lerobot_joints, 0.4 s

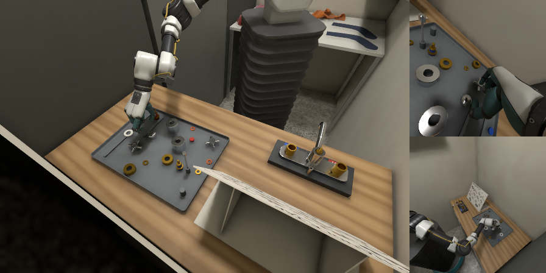R joints -8 62 83 42 -47 36, 403 -634 83, 0 0 -100, 85 -53 -1, 25, tips 16 19 107, 16 75 108, 6 43 73, -10 40 66, -21 39 60. Torso joints 448. Base. Camera 913 -444 589, -65 3 -76, 10 99 -4
{"j1.pos": -7.8, "j2.pos": 61.8, "j3.pos": 83.3, "j4.pos": 41.8, "j5.pos": -47.0, "j6.pos": 35.7, "grip.pos": 26, "thumb_x.pos": 15.7, "thumb_y.pos": 18.7, "thumb_z.pos": 106.5, "index_x.pos": 16.3, "index_y.pos": 74.5, "index_z.pos": 107.6, "middle_x.pos": 6.0, "middle_y.pos": 43.3, "middle_z.pos": 73.5, "ring_x.pos": -9.8, "ring_y.pos": 40.4, "ring_z.pos": 66.3, "little_x.pos": -21.4, "little_y.pos": 39.0, "little_z.pos": 60.1, "t1.pos": 447.8, "forward.pos": 0.0, "left.pos": 0.0, "turn_left.pos": 0.0}

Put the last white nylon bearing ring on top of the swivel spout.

{"j1.pos": 1.2, "j2.pos": 60.2, "j3.pos": 62.9, "j4.pos": 50.4, "j5.pos": -42.3, "j6.pos": 19.6, "grip.pos": 26, "thumb_x.pos": 15.8, "thumb_y.pos": 18.9, "thumb_z.pos": 106.2, "index_x.pos": 16.1, "index_y.pos": 74.8, "index_z.pos": 107.6, "middle_x.pos": 6.0, "middle_y.pos": 43.3, "middle_z.pos": 73.6, "ring_x.pos": -9.8, "ring_y.pos": 40.5, "ring_z.pos": 66.6, "little_x.pos": -20.9, "little_y.pos": 39.0, "little_z.pos": 59.5, "t1.pos": 447.8, "forward.pos": -0.2, "left.pos": 0.0, "turn_left.pos": 0.0}
